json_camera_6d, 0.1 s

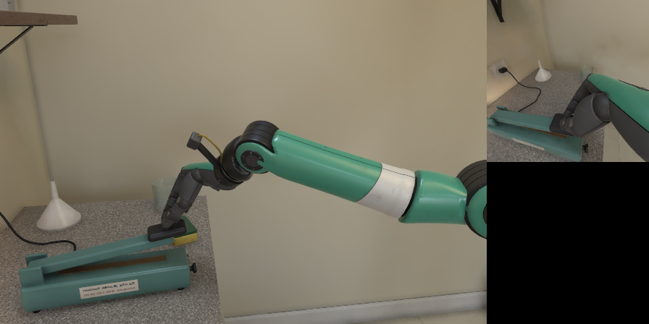R -151 115 803, -56 82 14, -24 -33 91, 0, tips 25 47 154, 24 71 155, 9 54 93. Camera 530, 0 -94 -34
{"arm": {"position": [-0.151, 0.115, 0.803], "rotation": [-0.791, -0.478, -0.382, -0.245, -0.325, 0.914], "gripper": 0.000, "thumb": [0.025, 0.047, 0.154], "index": [0.024, 0.071, 0.155], "middle": [0.009, 0.054, 0.093]}}

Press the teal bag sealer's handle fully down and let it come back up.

{"arm": {"position": [-0.144, 0.151, 0.817], "rotation": [-0.797, -0.472, -0.376, -0.240, -0.324, 0.915], "gripper": 0.000, "thumb": [0.019, 0.045, 0.153], "index": [0.024, 0.071, 0.155], "middle": [0.009, 0.055, 0.093]}}
